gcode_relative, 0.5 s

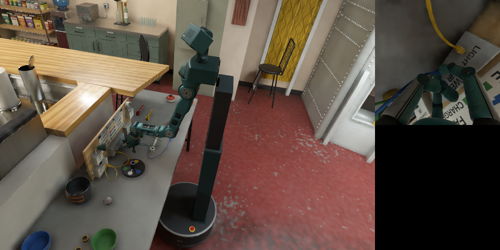R 537 -38 41, 69 -3 -73, 73 -1 69, 20, tips 0 29 103, 11 6 148, -12 7 148. Base. Camera -64 1150 1269, 9 -79 -61, -98 -18 8

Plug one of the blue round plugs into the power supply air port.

G91 G1 X16.9 Y-0.7 Z1.9 A0.0 B0.0 C0.0 S5.3
